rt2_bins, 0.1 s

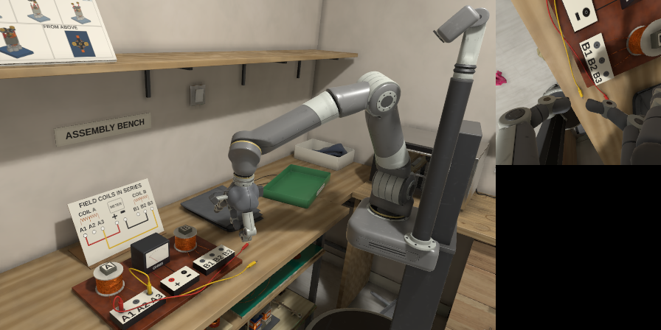R 424 420 156, 5 -6 -100, 81 -59 8, 24, tips 0 -25 158, 30 125 157, 0 22 160, -30 119 162. Base. Camera -45 1245 743, 45 -82 -36, -87 -50 5

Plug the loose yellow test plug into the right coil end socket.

0 126 119 117 115 137 120 216 128 128 128 128 128 128 128 128 128 128 127 129 128 128 128
